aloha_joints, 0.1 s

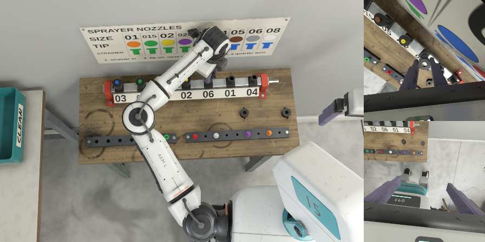R joints 152 22 -95 80 -34 116 -112, 300 -100 494, 0 0 -100, 0 -100 0, 128. L joints 100 38 -95 82 98 -92 100, 532 226 148, -1 0 -100, 84 -54 0, 30. Torso joints 386. Base. Camera 46 279 1399, 25 2 -97, 6 -100 -1
[1.745, 0.669, -1.659, 1.427, 1.710, -1.612, 1.750, 0.24, 2.647, 0.389, -1.663, 1.389, -0.592, 2.016, -1.953, 1.00, 0.386, 0.000, 0.000, 0.000]

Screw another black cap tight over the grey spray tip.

[1.727, 0.672, -1.700, 1.436, 1.698, -1.554, 1.750, 0.16, 2.647, 0.390, -1.663, 1.388, -0.592, 2.017, -1.953, 1.00, 0.386, 0.000, 0.000, 0.000]
